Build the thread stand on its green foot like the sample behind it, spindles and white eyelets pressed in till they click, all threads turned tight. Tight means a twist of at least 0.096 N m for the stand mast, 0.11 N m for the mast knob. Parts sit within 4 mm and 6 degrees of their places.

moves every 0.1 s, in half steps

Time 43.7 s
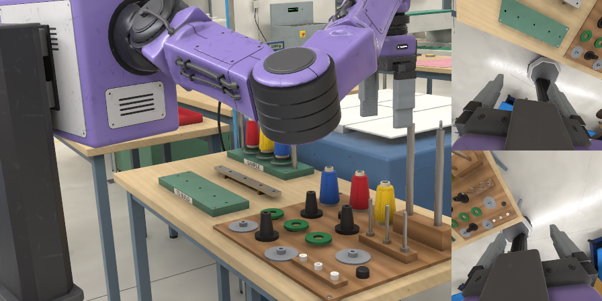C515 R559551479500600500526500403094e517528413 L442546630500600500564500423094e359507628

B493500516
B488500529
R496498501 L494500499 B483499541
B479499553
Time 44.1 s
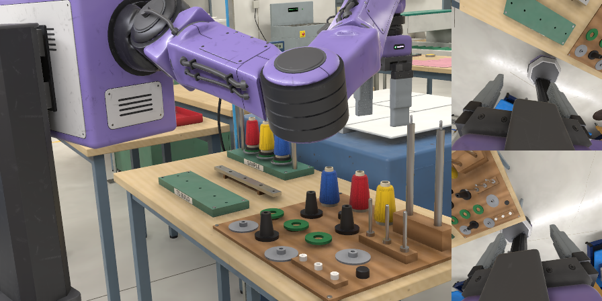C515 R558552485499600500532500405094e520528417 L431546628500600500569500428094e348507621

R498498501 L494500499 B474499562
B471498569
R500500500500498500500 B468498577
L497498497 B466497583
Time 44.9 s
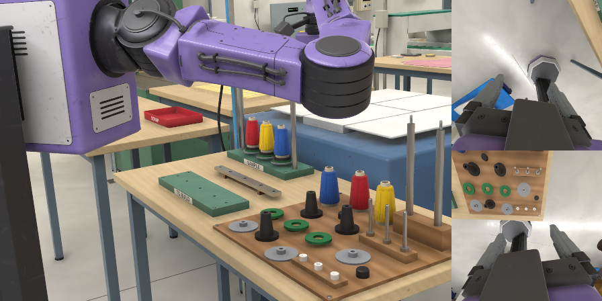C515 R540551522500600499569500428094e534528445 L365546600500600500593500462094e293508560

B467497578
B469498571
B473498564
R502500499 B477498555
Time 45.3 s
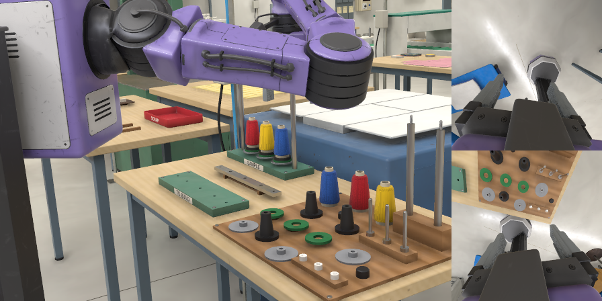C515 R526551536500600499582500443094e536527460 L339546577500600500598500482094e277508523

R503502500 B481499546
R503502500 L504500505 B486499533
B491499521
hold
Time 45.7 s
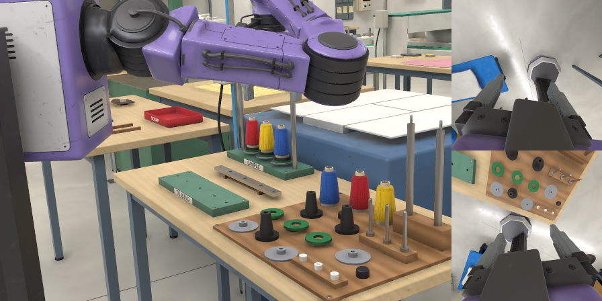C515 R519551542500600500588500452094e536528467 L328546564500600500600500492094e272508504

R503502500500502500500 L504500505 B504499505
B513500505
B524500510
R501502507500500500500 B533500516
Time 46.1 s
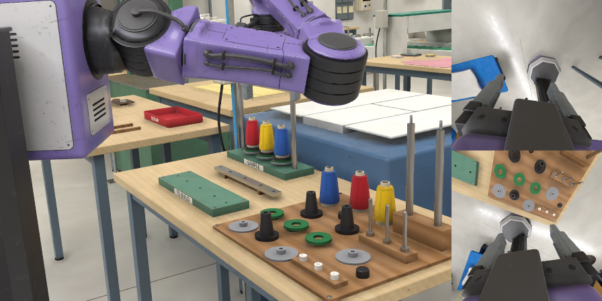C515 R519551546500600500588500452094e537528472 L328546567500600501600500493094e272507507

B543500519
B551501523
L497502503 B558501525
B564502527
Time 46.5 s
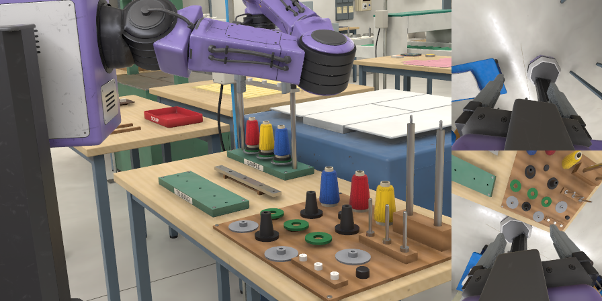C515 R515551572500600500590500457094e537528498 L324546582500600500600500498094e272507519

L498502501 B569502528
B573502529
B575502529
R498500501 B576503530
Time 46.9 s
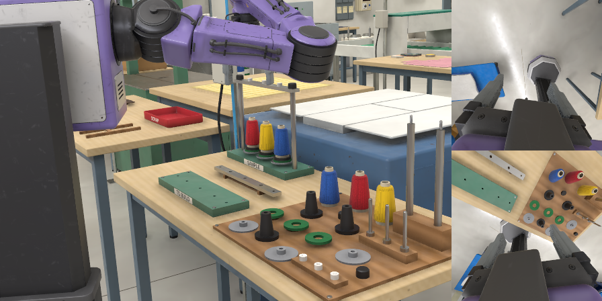C515 R509551608500600500593500463094e536528536 L317546605500600500600500506094e269507537

B576503530
B575503528
B572502524
B567502524
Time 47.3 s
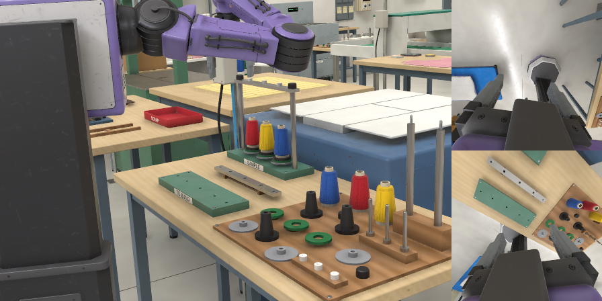C515 R498551646500600500596500471094e531528576 L307546627500600500599500514094e266507555

B561502521
B554502520
B546501516
R501498494 B538501512
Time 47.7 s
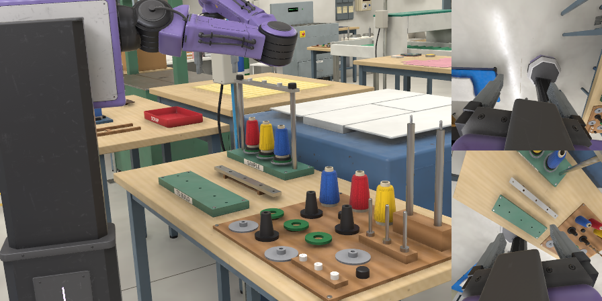C515 R488552674500600500597500477094e526528605 L299547644500600500598500519094e262507570

L502498496 B529501509
B519501506
hold
B501501496
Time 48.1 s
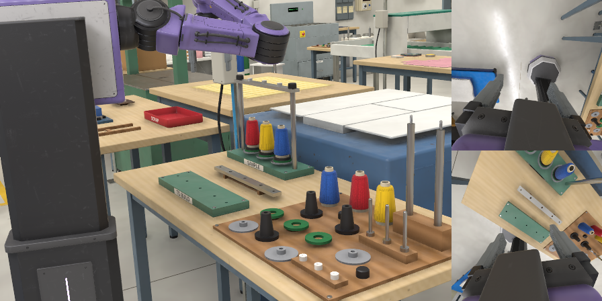C515 R485552684500600500598500479094e523528616 L296547650500600500598500521094e260507576

B498501486
B498501474
R503500500 B497501462
R503502503 L502500506 B496501451
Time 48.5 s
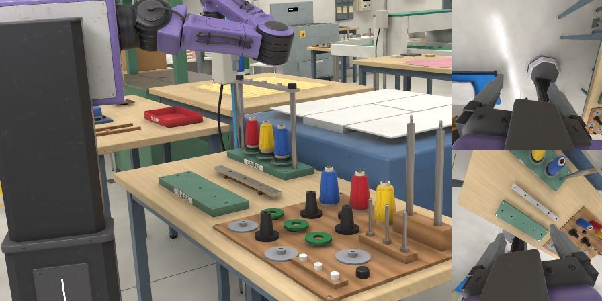C515 R491551677500600500596500473094e526528607 L301546655500600500599500515094e260507583

B494501441
R502500496 B493501433
B493501427
R502500496 L502500499 B493501421
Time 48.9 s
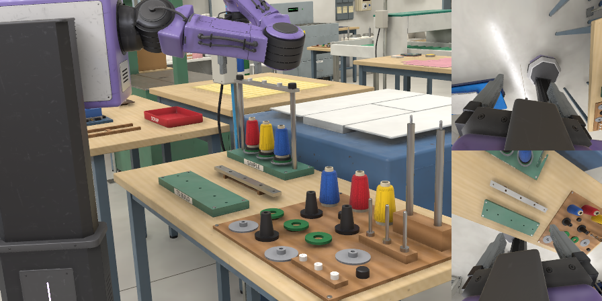C515 R508551655500600500590500456094e529528581 L317546668500600500600500497094e264506605

B493501416
R500500500 B492501414
B492501414
B492501415
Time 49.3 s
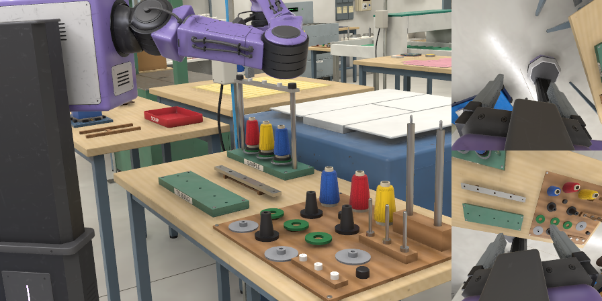C515 R523551624500600500577500436094e526528546 L340546681500600500597500474094e274506632

B493501418
B494501422
B494501429
R500500503 B494501436
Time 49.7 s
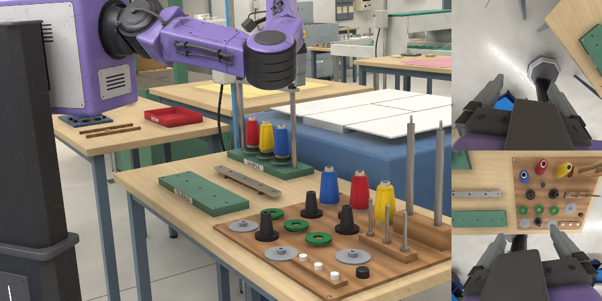C515 R530551592500600500561500421094e516528516 L364546688500600500589500454094e288506654

B495501446
B497501456
L497500500 B498501467
R499500506 B498501478
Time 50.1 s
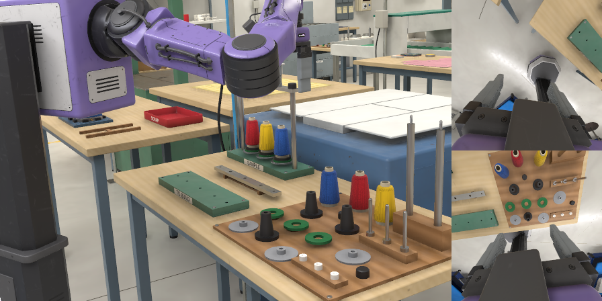C515 R531551573500600500551500414094e507528500 L379546689500600500582500443094e299506666

L497500503
hold
hold
L498500501
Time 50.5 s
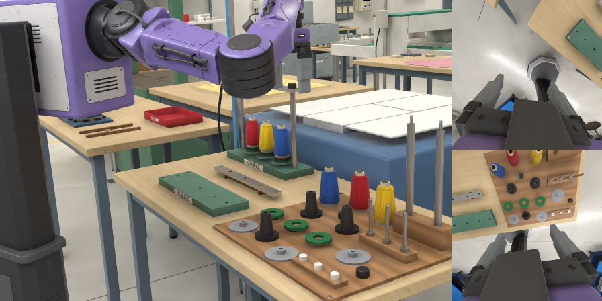C515 R531551571500600500549500413094e506528498 L380546689500600500581500441094e301507667

R501500502
hold
hold
hold
R509502495 B500500500
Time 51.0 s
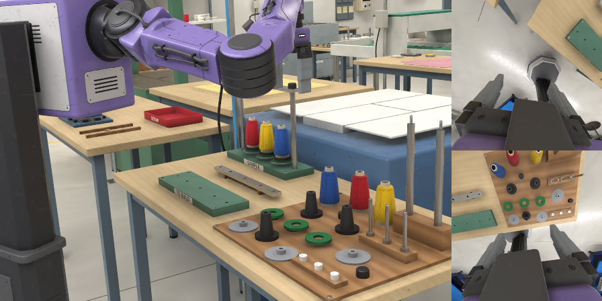C515 R531551571500600500549500413094e506528498 L380546689500600500581500441094e301507667

R523508487
R544530475e486514489
R562554462e478530489
R577578455e475546492
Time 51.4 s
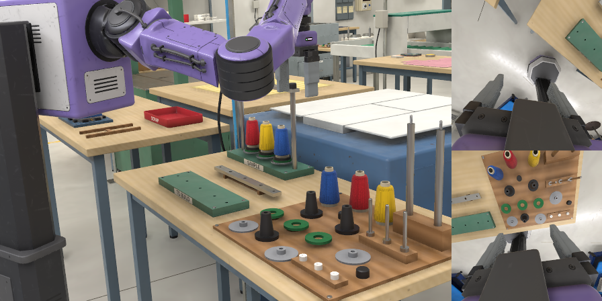C515 R536554569500600500549500413094e505530497 L380546690500600500581500441094e301507667

R585594449
R588604449e474556500
R586608451499500498460e478554505
R585612452499500498460
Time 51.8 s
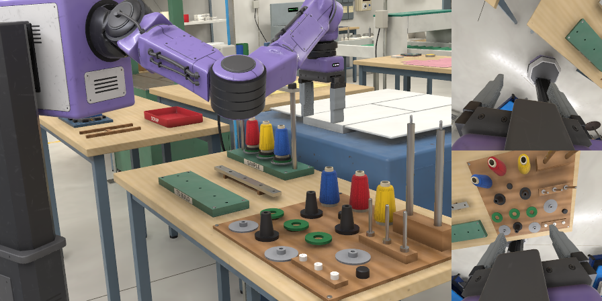C515 R548568562499600500549500413077e501537497 L380546689500600500581500441094e301507667

R582614452499500498460e484548513
R579618454500500500461e490538513
R576620457e496522511
R570624459e503512510
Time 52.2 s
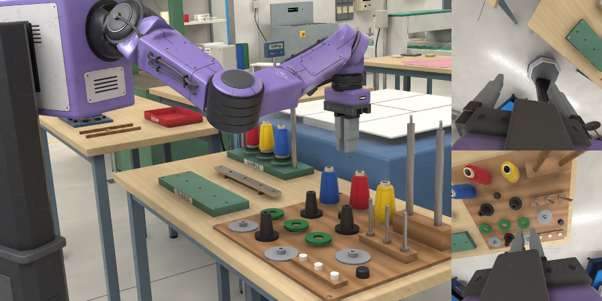C515 R560585555499600500549501413015e500543499 L380546689500600500581500441094e300507667

R563622464500500497500e509502511
R548610471e511494507
R535590479
R521558488
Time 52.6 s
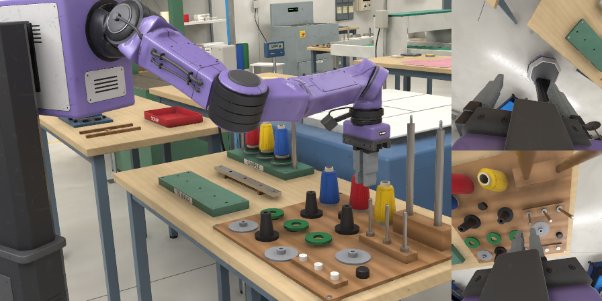C515 R568602550499600500549500413015e502543500 L380546689500600500581500441094e300507667

R511532494
hold
hold
hold
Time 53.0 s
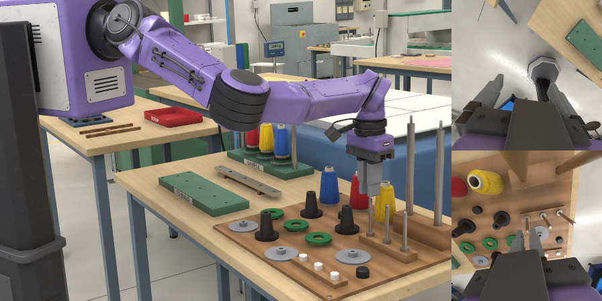C515 R569606550500600500549500413015e502543500 L380546689500600500581500441094e301507667

hold
hold
R501516502e504492499
R503538500e510488502
R503570497
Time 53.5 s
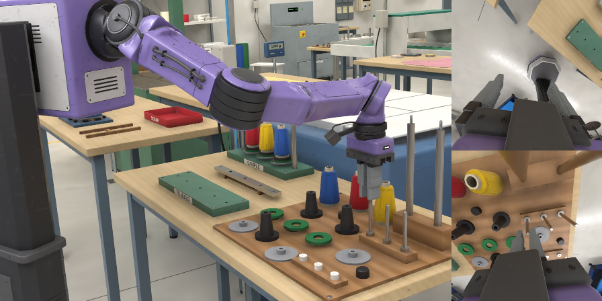C515 R569609550500600500549500413015e502542500 L380546689500600500581500441094e301507667

R503594497
R502602499e503528523
R500596500e497538525
R500572500
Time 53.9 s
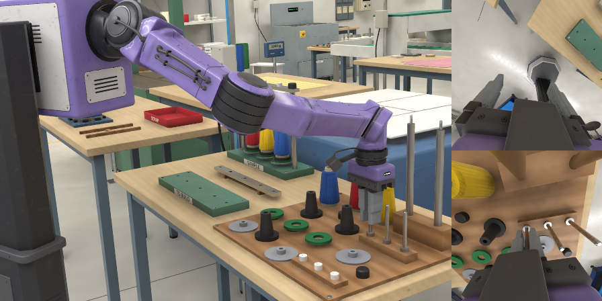C515 R570624549500600500549500413015e503545503 L380546689500600500581500441094e301507667

R500548500
R500528500
R501516502
R500510500
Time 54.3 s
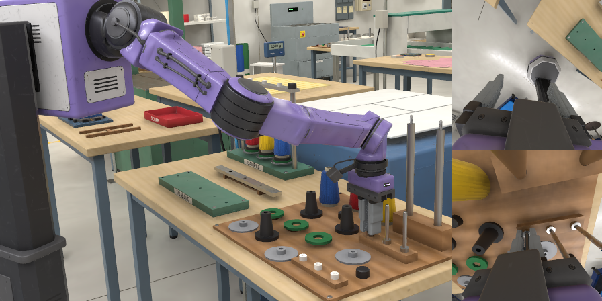C515 R570628549500600500549500413015e503548505 L380546689500600500581500441094e301507667

R500508500500502500485
hold
hold
hold
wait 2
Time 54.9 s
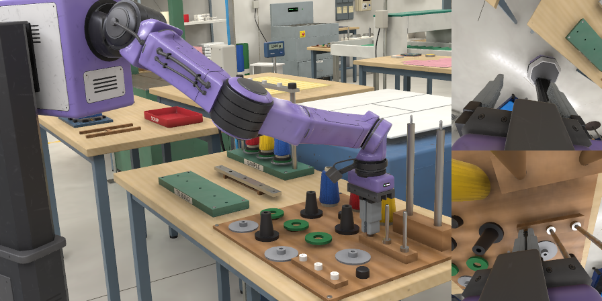C515 R570628550500600500548500412007e503548505 L380546689500600500581500441094e300507667

Re503492497
Re516468495
R498508501e529444494
Re539428497
